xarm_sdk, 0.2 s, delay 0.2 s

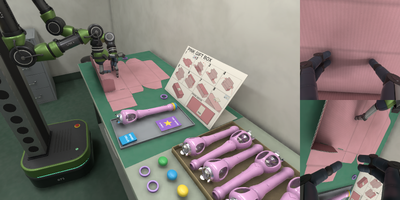R 498 -161 152, 48 24 -84, 66 54 53, 32, tips 0 -25 130, 12 24 130, -12 23 130. L 536 64 18, 1 1 -100, 7 -100 -1, 92, tips 0 55 145, 12 -54 146, -12 -54 147. Base. Camera 414 -1163 628, 25 77 -58, 95 -30 0
right.set_servo_cartesian([497.7, -161.0, 152.3, 147.9, 6.0, 125.5])
right.set_gripper_position(217)
right.move_thumb(0.0, -25.4, 129.6)
right.move_index(11.5, 24.3, 130.3)
right.move_middle(-11.5, 23.3, 129.9)
left.set_servo_cartesian([535.9, 64.2, 17.6, -179.5, -0.4, 3.9])
left.set_gripper_position(622)
left.move_thumb(0.0, 55.4, 145.4)
left.move_index(11.5, -53.8, 146.5)
left.move_middle(-11.5, -54.3, 146.6)
base.move(0.0, 0.0, 0.0)

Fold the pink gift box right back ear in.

right.set_servo_cartesian([561.7, -185.9, 134.4, 158.9, 0.8, 152.9])
right.set_gripper_position(264)
right.move_thumb(0.0, -28.7, 129.5)
right.move_index(11.5, 26.8, 130.2)
right.move_middle(-11.5, 27.5, 130.7)
left.set_servo_cartesian([532.3, 65.1, 6.0, -179.9, -0.2, 3.8])
left.set_gripper_position(522)
left.move_thumb(0.0, 51.6, 146.3)
left.move_index(11.5, -54.0, 146.9)
left.move_middle(-11.5, -43.5, 148.5)
base.move(-0.2, 0.0, 0.0)
